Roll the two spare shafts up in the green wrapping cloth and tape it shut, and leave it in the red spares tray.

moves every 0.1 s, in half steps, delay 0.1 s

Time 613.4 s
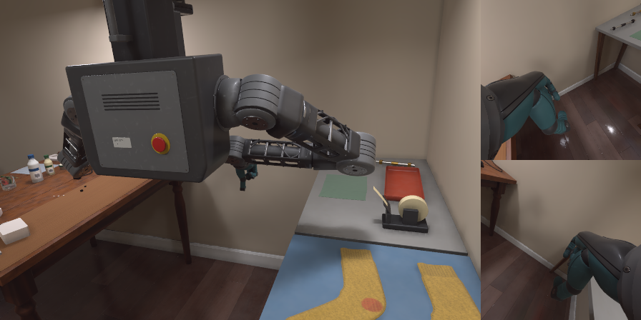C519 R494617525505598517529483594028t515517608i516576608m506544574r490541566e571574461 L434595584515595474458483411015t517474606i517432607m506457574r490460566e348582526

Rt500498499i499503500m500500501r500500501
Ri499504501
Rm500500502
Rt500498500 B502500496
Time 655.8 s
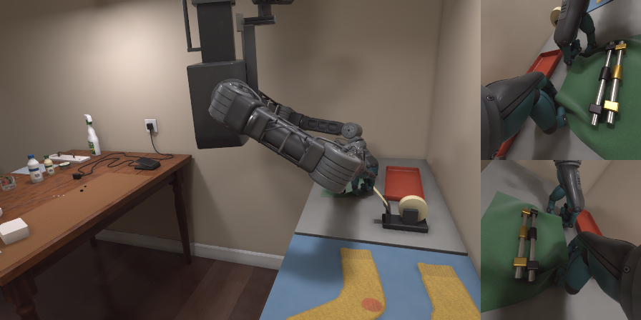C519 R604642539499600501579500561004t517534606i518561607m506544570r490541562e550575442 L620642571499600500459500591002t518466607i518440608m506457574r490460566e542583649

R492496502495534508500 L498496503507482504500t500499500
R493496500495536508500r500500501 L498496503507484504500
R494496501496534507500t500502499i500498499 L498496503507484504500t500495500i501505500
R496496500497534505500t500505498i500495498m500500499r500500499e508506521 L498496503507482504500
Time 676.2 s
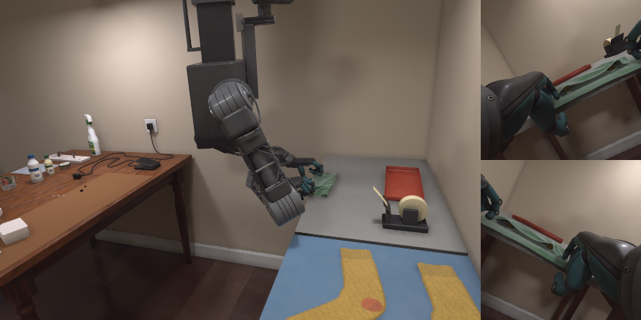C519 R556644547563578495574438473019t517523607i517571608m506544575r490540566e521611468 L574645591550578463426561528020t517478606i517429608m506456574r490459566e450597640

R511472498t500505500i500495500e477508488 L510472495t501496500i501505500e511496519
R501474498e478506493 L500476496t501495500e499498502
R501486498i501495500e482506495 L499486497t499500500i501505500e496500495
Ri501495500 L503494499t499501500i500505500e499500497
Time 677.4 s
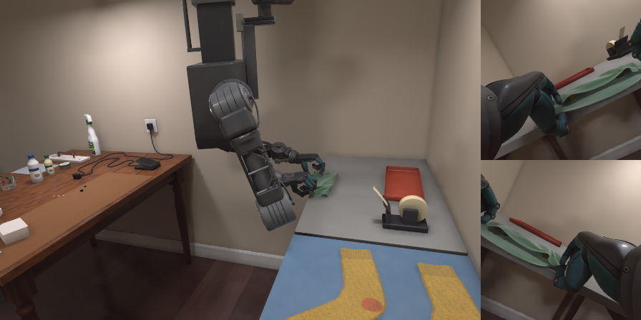C519 R559639547563578495574438473001t518533607i519556608m506543575r490540566e516613465 L577640590550578463426561528012t517478607i519445608m506456574r490459566e452597643

Rt500503500i500495499 Li501505499
Rt500503500i500495499 Li501505499
Rt500504500 Lt500498499i500501499
Rt500505499 Lt500494499i500503498m500500498r500500499
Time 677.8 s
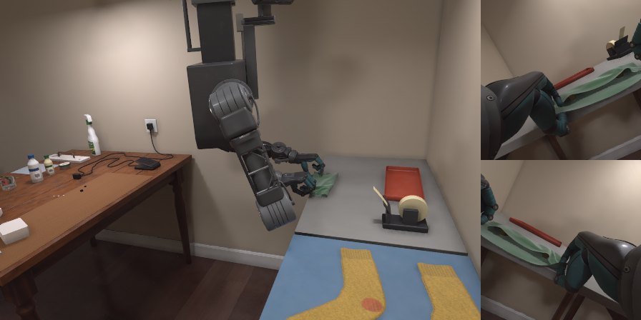C519 R559639547563578495574438473000t518536607i519551608m506543575r490540566e516613465 L577640590550578463426561528009t517478607i520451608m506456574r490459566e452597643

Rt500501499i500498498 Lt500493498m500500497r500500497
Rt500504497i501495496m500500499r500500499 Lm500500497
Rt501507496i502492495m500500497r500500497 Lt501494498i501503499m500500497r500500497
Rt501509495i502491494 Lt501496499i501503498m500500497r500499497
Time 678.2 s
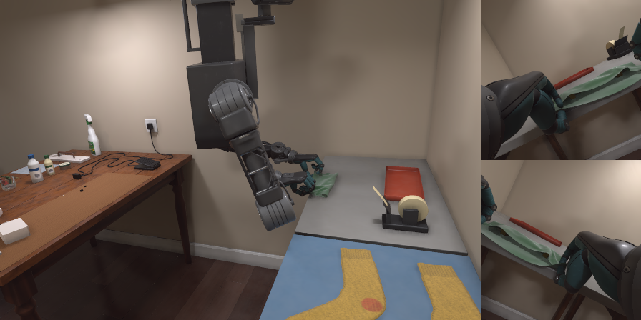C519 R559639547563578495574438473000t517537607i519551609m506543575r490540566e516613465 L576640591550578463426561528004t517473606i520453606m506456572r490459564e452597643

Rm500500497r500500497 Lt500500501i499499501m500501500r500500501
Rm500500497r500500497 Lt500496501m500500505r500501505
Rm500500497r500500497
Rm500500497r500500497
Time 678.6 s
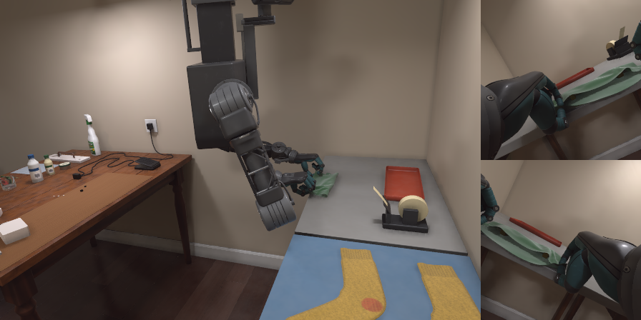C519 R559639547563578495574438473000t517537606i519550608m506544570r490540562e516613465 L577640590550578463426561528000t517469606i520453606m506457571r490460564e452597643

Rm500500497r500501497 Lt500495500
Rm500500497r500501497 Lt500494500
Rm500500497
Rm500500497r500501498 Lt501498498i501502498
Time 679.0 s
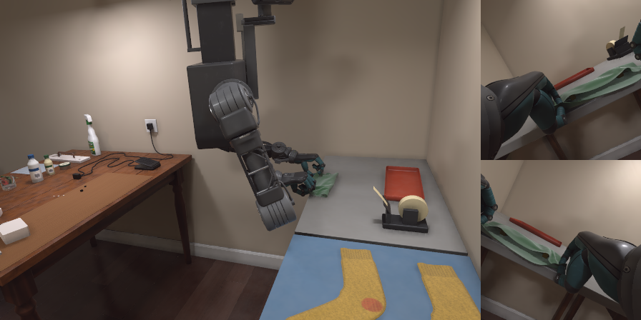C519 R559639547563578495574438473000t517537606i519550608m507544566r490541558e516613465 L577640590550578463426561528000t517465607i519451608m506456574r490460566e452597643

Rm500501498 Lt501495497i501506496m500500498r500500498
Rm500501498r500501499 Lt502492495i502508494m500500497r500500497
Rr500501499 Lt502491495i502509494m500500497r500500497
Lt501491496i502508495m500500497r500500497
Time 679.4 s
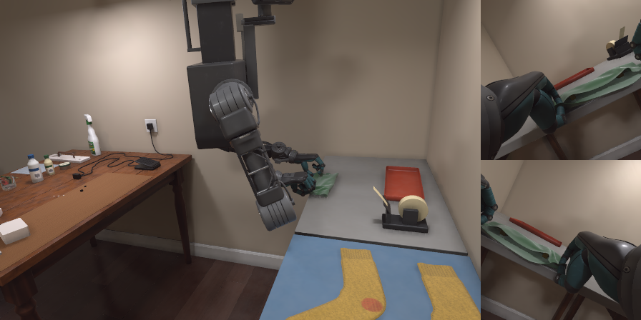C519 R559639547563578495574438473000t517537606i519550608m507545563r490542556e516613465 L577640590550578463426561528000t517464607i520451607m506456572r490460565e452597643

Lt501491496m500500497r500500497
Lm500500497r500500497
Lm500500497r500500497
Lm500500497r500499497
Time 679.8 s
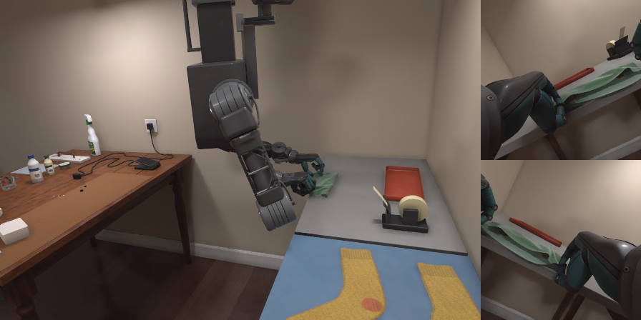C519 R559639547563578495574438473000t517537606i519550608m507545563r490543556e516613465 L577640590550578463426561528000t517464606i520451607m507456569r490460561e452597643

Lm500500497r500499497
Lm500500497
Lm500500497r500499498
Lm500499498
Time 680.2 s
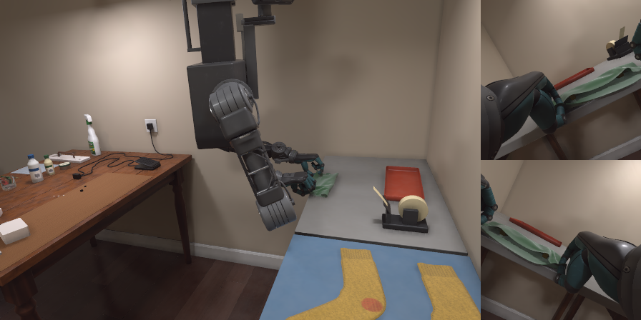C519 R559639547563578495574438473000t517537606i519550608m507545563r490543556e516613465 L577640590550578463426561528000t517464606i520451607m507456565r490459557e452597643

Lr500498499
hold
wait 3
R497492501504502509500e484504499 L502486497504506509500e504506490
R497486501509506520500e468508501 L505476496507510519500e503520469
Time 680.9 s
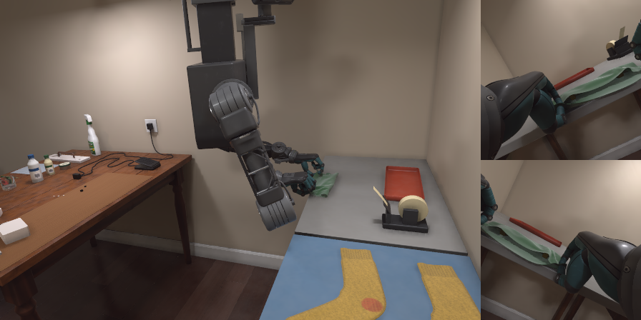C519 R559639547563578495574438473000t517537606i519550608m507545563r490543556e516613465 L577640590550578463426561528000t517464606i520451607m507455563r490457556e452597643

R498480499512510526500e461512506 L509470501511510524500e511532453
R498478499512510529500e457514511 L510470499512510526500e525534464
R505478496512508529500e456512512 L517468496512508529500e546538472
R517480492512506526500e460510507 L527472491513504527500e564546463
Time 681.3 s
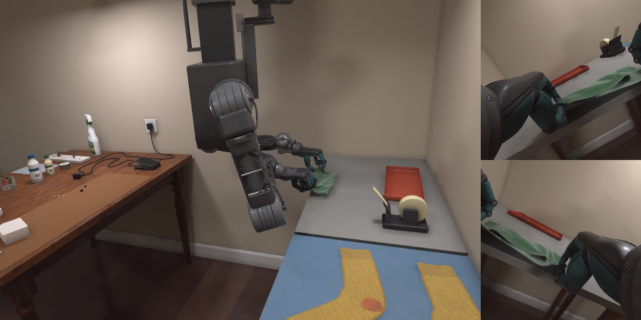C519 R558636547551586497580452465000t517537606i519550608m507545563r490543556e508615466 L578635590537586464421549536000t517464606i520451607m507455563r490457556e455603636

R527482487512502526500e466508505 L539476484513500527500e579552451
R534488484512500526500e468506506 L545484479513500527500e594550446
R534496484513500527500e476504508 L547494478515500529500e602540456
R530504486515500529500 L545504479514500530500
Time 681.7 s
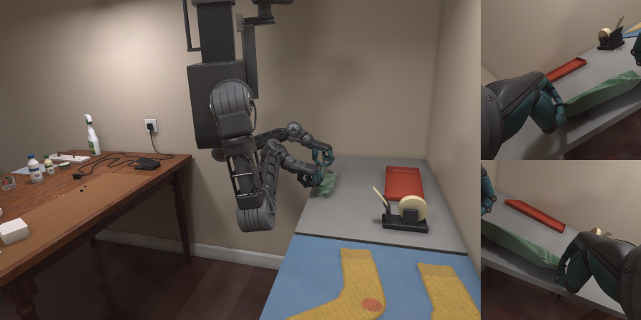C519 R562632544530595505588475459000t517537606i519550608m507545563r490543556e501617467 L584630587515595473413526542000t517464607i520451607m507455563r490457556e471613626

R527508487515500529500 L541514481514500530500
R524514489515500529500 L536524485514500530500
R517518492513500527500e508500503 L528530489513500527500e572506473
R513518494512500526500e515498498 L518530490513500525500e557506463
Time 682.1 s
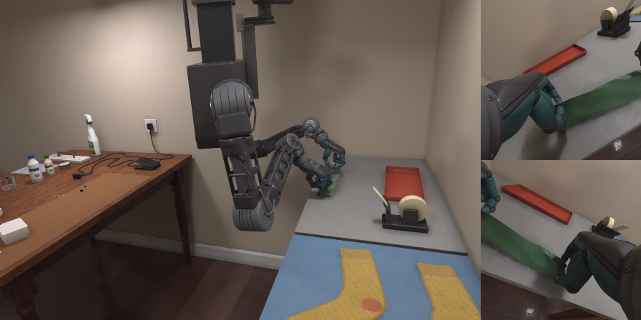C519 R567634542509598515591498458000t517537606i519550608m507545563r490543556e499617469 L592633583494598483410502543000t517464607i520451607m507455563r490457556e492616622

R508512495509500520500e514498500 L510524492510500521500e539502468
R504504498505500510500
hold
hold
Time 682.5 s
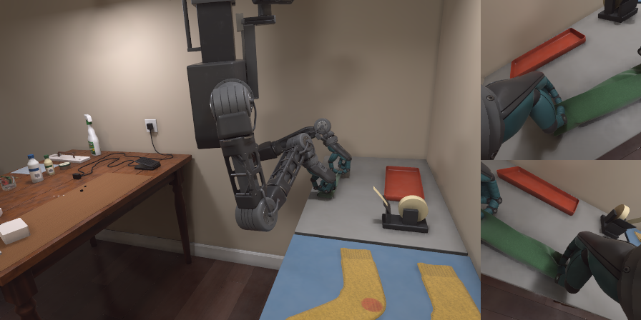C519 R569637541495598521590514458000t517537606i519550608m507545563r490543556e501617468 L595637582480597490411486543000t517464607i520451607m507455563r490457556e500617616

hold
L501500498
hold
hold
